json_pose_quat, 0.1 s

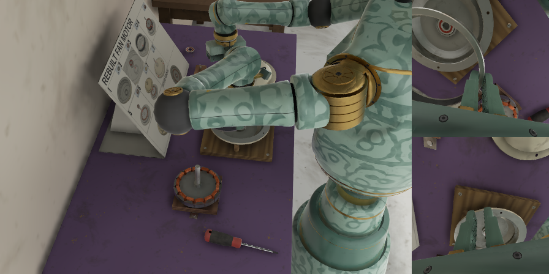R 486 -15 121, -14 10 -98, -57 -82 0, 13. L 333 141 138, -1 1 -100, -88 48 2, 8. Base. Camera -168 938 1090, 42 -54 -73, -79 -61 0
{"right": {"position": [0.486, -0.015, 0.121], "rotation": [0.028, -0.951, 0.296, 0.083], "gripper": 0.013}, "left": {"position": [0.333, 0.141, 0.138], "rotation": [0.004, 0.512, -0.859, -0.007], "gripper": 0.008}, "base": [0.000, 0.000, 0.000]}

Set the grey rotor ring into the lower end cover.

{"left": {"position": [0.323, 0.107, 0.114], "rotation": [0.003, 0.477, -0.879, -0.001], "gripper": 0.000}}
